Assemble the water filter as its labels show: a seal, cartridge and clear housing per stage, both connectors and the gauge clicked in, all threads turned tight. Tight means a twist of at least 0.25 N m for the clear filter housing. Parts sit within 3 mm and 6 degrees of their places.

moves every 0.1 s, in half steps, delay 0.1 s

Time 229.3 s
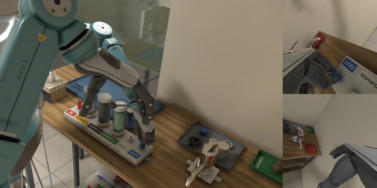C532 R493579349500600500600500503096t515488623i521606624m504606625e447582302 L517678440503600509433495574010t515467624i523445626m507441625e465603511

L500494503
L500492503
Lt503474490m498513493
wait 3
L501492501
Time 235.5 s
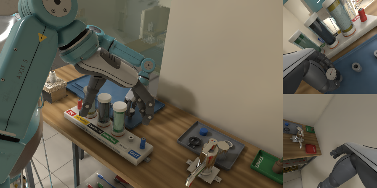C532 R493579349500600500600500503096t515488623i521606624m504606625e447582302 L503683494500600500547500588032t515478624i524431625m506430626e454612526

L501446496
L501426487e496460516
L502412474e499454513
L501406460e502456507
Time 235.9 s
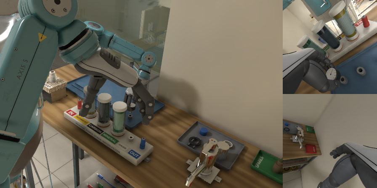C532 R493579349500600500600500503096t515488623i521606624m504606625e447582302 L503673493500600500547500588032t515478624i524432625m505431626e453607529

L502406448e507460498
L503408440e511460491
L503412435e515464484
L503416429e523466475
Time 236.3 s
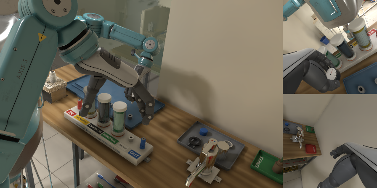C532 R493579349500600500600500503096t515488623i521606624m504606625e446582302 L504653483500600500547499588032t515478624i524432625m505431626e454598529

L504424422e524468468
L505434415e525470461
L504456416e529480456
L504484425e522492461
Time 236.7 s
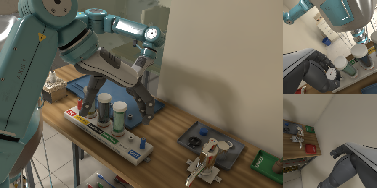C532 R493579349500600500600500503096t515488623i521606624m504606625e446582302 L505637467500600500547500588032t515478624i524432625m505431626e459591523

L503520438e521508465
L503550449e517522470
L503580462e510540477
L502596474e506548481
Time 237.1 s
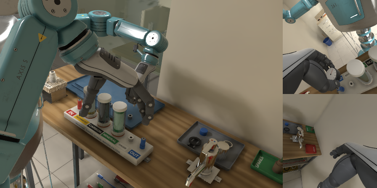C532 R493579349500600500600500503096t515488623i521606624m504606625e447582302 L505640453500600501547500588032t515478624i524432625m505431626e464592515

L499606486e502552486
L500608494e502550486
L501594499
L500570500
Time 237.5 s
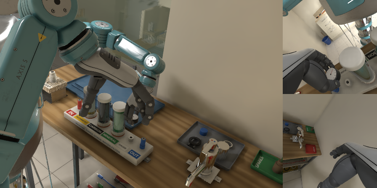C532 R493579349500600500600500503096t515488623i521606624m504606625e446582302 L505661450500600500547500588032t515478624i524432625m505431626e465602511

L500542500
L500518500
L500504500
hold
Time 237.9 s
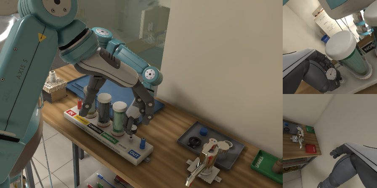C532 R493579349500600500600500503096t515488623i521606624m504606625e447582302 L505672450500600500547500588032t515478624i524432625m505431626e465607509

hold
L500504500
L499508499
L499510499
L500510500
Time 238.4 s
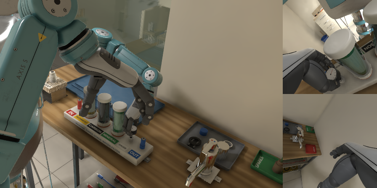C532 R493579349500600500600500503096t515488623i521606624m504606625e447582302 L505673450500600500547500588032t515478624i524432625m505431626e465608509

L500510500
L500508500
hold
hold
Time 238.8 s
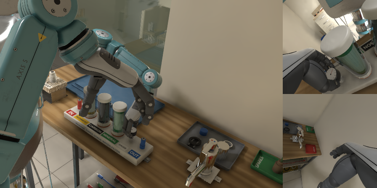C532 R493579349500600500600500503096t515488623i521606624m504606625e447582302 L505675450500600500547500588032t515478624i524432625m505431626e465609509

hold
L500502500
L500506500
L500510500
L500512500
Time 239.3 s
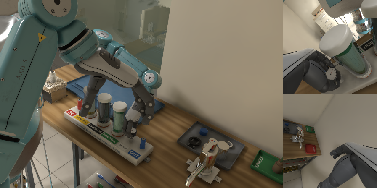C532 R493579349500600500600500503096t515488623i521606624m504606625e447582302 L505675450500600500547500588032t515478624i524432625m505431626e465609509

L500512500
L500510500t502468489
L500512500
L501516501
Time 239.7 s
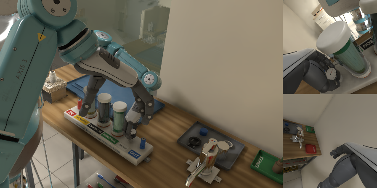C532 R492579349500600500600500503096t515488623i521606624m504606625e447582302 L505677449500600500547500588032t515478624i524432625m505431625e464610508

L501520501
L500524500
L500526500
hold
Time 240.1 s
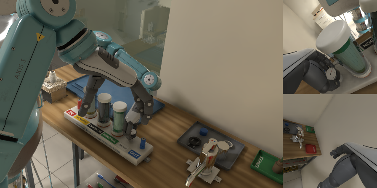C532 R492579349500600500600500503096t515488623i521606624m504606625e446582302 L505677449500600500547500588032t515478624i524432625m505432625e464611508

L500522503
L501516501
L501512501
L501508501
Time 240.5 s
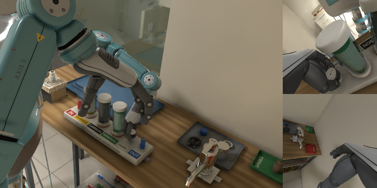C532 R492579349500600500600500503096t515488623i521606624m504606625e446582302 L505677449500600500547500588032t516478624i524432625m505432625e464611508

L501502501
L501498501
L501494501
hold
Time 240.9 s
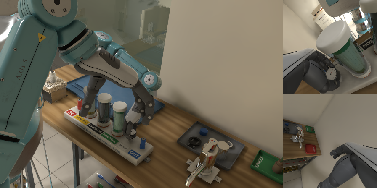C532 R493579349500600500600500503096t515488623i521606624m504606625e447582302 L505677449500600500547500588032t515478624i524432625m505431626e464611508

L501494501
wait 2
L500498500t501481495i499510497m500510496
Lt500497500i500502500m500502500
L501500501t500501500i500499500m500499500
L501496501t500501500i500498500m500499500
L500480500t500501500i500498500m500498500e502482504
L500458497t500502500i500498500m500498500
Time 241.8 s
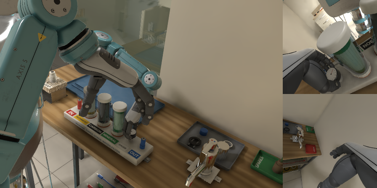C532 R493579349500600500600500503096t515488623i521606624m504606625e447582302 L505676449500600500547500588037t516480624i524429626m505429626e464611508

L500434489t500506499i499493499m500493499
L496420478t500509500i499489500m501490499
L494414462t500507500i500491500
L494414451e512454484
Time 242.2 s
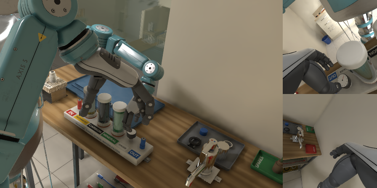C532 R493579349500600500600500503096t515488623i521606624m504606625e446582302 L505662446500600500547500588051t515487624i524421626m506421625e465604510

L493416442t500501500e513454474
L495422441e513458468
L493432439e514466461
R500500500 L495444444e511472461
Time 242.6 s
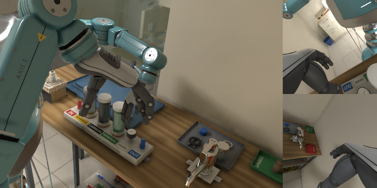C532 R493579349500600500600500503096t515488623i521606624m504606625e446582302 L504645434500600500547500588056t515489624i524418626m506418625e468595505

L495468455e506484473
L496494472e505496480
L498504487
hold
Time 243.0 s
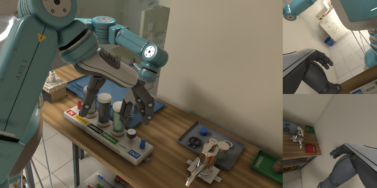C532 R493579349500600500600500503096t515488623i521606624m504606625e446582302 L503639426500600500547500588056t515489624i524418626m506418625e470591498

hold
hold
hold
hold
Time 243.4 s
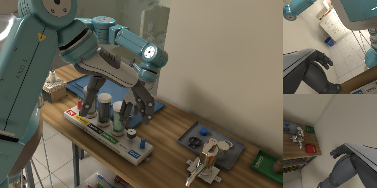C532 R493579349500600500600500503096t515488623i521606624m504606625e446582302 L503640426500600500547500588056t515489624i524418626m506418625e470591498

hold
hold
hold
hold
